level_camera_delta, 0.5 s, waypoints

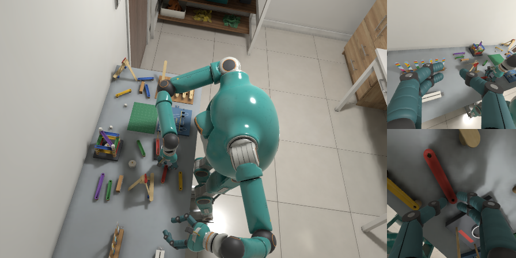R 60 1395 740, 0 100 1, -85 -1 53, 18, tips 0 -17 144, 12 18 146, -12 17 146. L 72 1051 324, -73 54 41, 39 -15 91, 30, tips 0 24 146, 12 -23 147, -12 -23 147. Base. Camera 1421, 11 81 57, 99 -14 0

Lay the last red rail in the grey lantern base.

R500510500500501500501t500500501i500497501m500498501 L500500500501501500499t500500500i500500500m500500500 B500501500
